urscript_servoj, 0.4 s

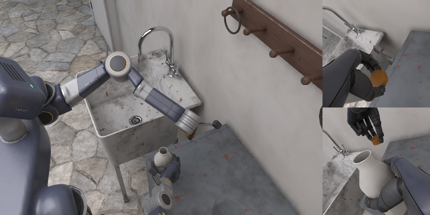R joints 59 64 -119 108 8 -9 121, 434 4 1024, -7 87 -49, 100 9 0, 54, tips 16 11 124, 21 79 125, 4 82 125, -12 86 122, -27 84 109. L joints -5 103 -121 59 86 -88 121, 588 46 1069, -1 -1 -100, -52 -85 1, 33, tips 14 -21 124, 24 -69 125, 6 -70 125, -10 -43 56, -22 -42 51. Torso joints 689. Camera 212 -541 2002, 26 61 -75, 91 -41 -3
servoj([1.0264, 1.1243, -2.0842, 1.8802, 0.1369, -0.1536, 2.1066]) # right
rq_move(111) # right
set_thumb([0.016, 0.011, 0.124]) # right
set_index([0.021, 0.079, 0.125]) # right
set_middle([0.004, 0.082, 0.125]) # right
set_ring([-0.012, 0.086, 0.122]) # right
set_little([-0.027, 0.084, 0.109]) # right
servoj([-0.0865, 1.7910, -2.1170, 1.0324, 1.4926, -1.5422, 2.1042]) # left
rq_move(167) # left
set_thumb([0.014, -0.021, 0.124]) # left
set_index([0.024, -0.069, 0.125]) # left
set_middle([0.006, -0.070, 0.125]) # left
set_ring([-0.010, -0.043, 0.056]) # left
set_little([-0.022, -0.042, 0.051]) # left
set_torso([0.689])

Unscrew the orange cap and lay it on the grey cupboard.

rq_move(151) # right
set_thumb([0.017, 0.055, 0.112]) # right
set_index([0.020, 0.058, 0.121]) # right
set_middle([0.004, 0.070, 0.122]) # right
set_ring([-0.012, 0.079, 0.121]) # right
set_little([-0.026, 0.080, 0.110]) # right
servoj([-0.0187, 1.6091, -2.1653, 1.0126, 1.2700, -1.2285, 1.9428]) # left
rq_move(208) # left
set_thumb([0.016, -0.039, 0.120]) # left
set_index([0.022, -0.059, 0.122]) # left
set_middle([0.006, -0.062, 0.122]) # left
set_ring([-0.011, -0.043, 0.056]) # left
set_little([-0.021, -0.041, 0.051]) # left
